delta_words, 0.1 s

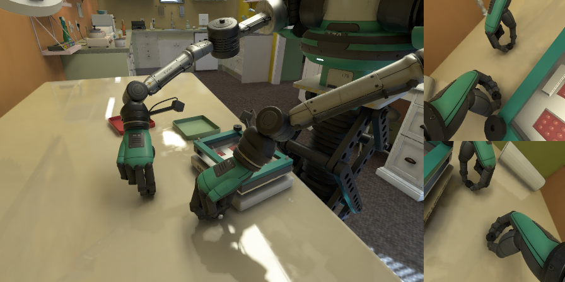R -151 365 447, 0 100 -1, 18 -1 -98, 15, tips 15 31 124, 24 63 125, 6 59 124, -10 40 61, -21 40 55. L 9 361 364, 1 100 1, 98 -1 20, 16, tips 15 -33 123, 24 -65 125, 6 -63 124, -10 -40 61, -21 -40 56. Base. Camera 380, 0 47 88, 100 -1 0

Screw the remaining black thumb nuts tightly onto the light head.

R up 4 away 1 close 15t501515496i498488497m500496499r500500498l500500498 L right 2 up 16 ccw 4 close 15t502480493i498514496m500510496r500500498l500500498 B500500500
